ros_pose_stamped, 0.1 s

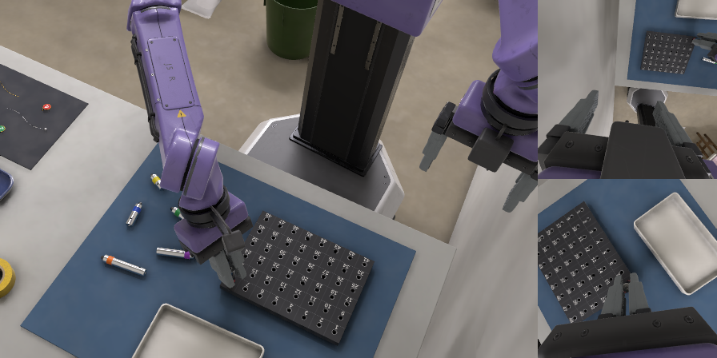R 629 104 53, 13 40 -91, 95 -32 0, 12. L 479 338 319, 0 0 -100, 0 -100 0, 94. Camera 954 305 912, -49 -23 -84, -51 86 6
right_pose: {position: {x: 0.6292, y: 0.1044, z: 0.0534}, orientation: {x: -0.793, y: -0.571, z: -0.174, w: 0.125}}
right_gripper: {position: 0.0119}
left_pose: {position: {x: 0.4788, y: 0.3382, z: 0.3189}, orientation: {x: 1.000, y: 0.000, z: 0.000, w: 0.000}}
left_gripper: {position: 0.0940}

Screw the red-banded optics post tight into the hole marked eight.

right_pose: {position: {x: 0.6295, y: 0.1040, z: 0.0533}, orientation: {x: -0.901, y: -0.378, z: -0.198, w: 0.083}}
right_gripper: {position: 0.0069}
left_pose: {position: {x: 0.4796, y: 0.3382, z: 0.3185}, orientation: {x: 1.000, y: 0.000, z: 0.000, w: 0.000}}
